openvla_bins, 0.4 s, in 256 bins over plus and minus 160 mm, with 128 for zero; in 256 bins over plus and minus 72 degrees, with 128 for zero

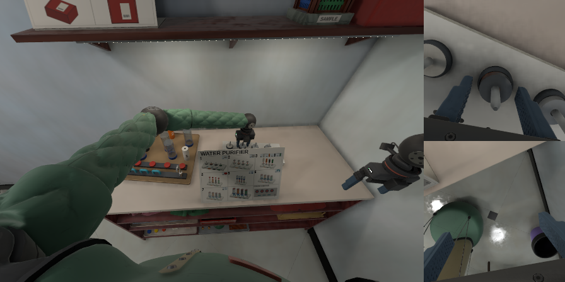R 537 166 528, 0 68 74, 99 8 -8, 110. L 205 27 998, 0 67 74, 99 -8 7, 56. Base. Head 7 47. Camera 820, -1 -68 -74

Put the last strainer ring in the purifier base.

128 128 128 128 128 128 255 104 82 92 131 129 130 130 128 128 128 128 128
